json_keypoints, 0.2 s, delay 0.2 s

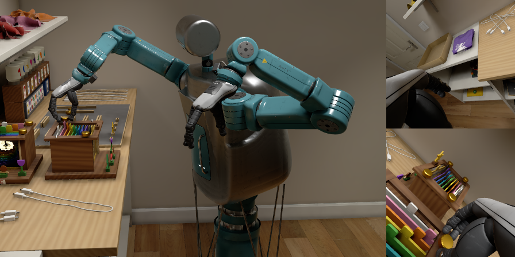R 584 -139 153, -1 0 -100, 98 -20 -1, 25, tips 15 28 124, 24 67 125, 6 67 125. L 297 469 246, 0 0 -100, -91 -42 0, 96, tips 15 12 123, 21 -106 124, 4 -106 125. Base. Camera 705 1598 638, -30 -91 -30, -95 31 1
{"right": {"points": [585.1, -138.9, 273.0, 562.7, -134.3, 153.1, 606.3, -143.3, 152.9], "thumb": [14.6, 27.6, 124.4], "index": [24.0, 67.4, 125.4], "middle": [5.9, 66.8, 125.3]}, "left": {"points": [297.3, 469.7, 365.7, 244.5, 444.8, 245.9, 349.7, 493.8, 245.6], "thumb": [15.2, 12.0, 123.1], "index": [21.2, -105.7, 124.2], "middle": [4.1, -106.2, 125.3]}, "base": [0.0, 0.0, 0.000]}

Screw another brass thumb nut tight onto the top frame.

{"right": {"points": [584.9, -140.1, 272.9, 567.2, -146.5, 152.9, 602.5, -133.0, 153.0], "thumb": [15.6, 32.2, 123.4], "index": [23.5, 64.9, 124.9], "middle": [6.0, 64.0, 124.8]}, "left": {"points": [297.0, 469.6, 365.5, 244.2, 444.9, 245.7, 349.3, 493.9, 245.4]}, "base": [0.0, 0.1, 0.000]}
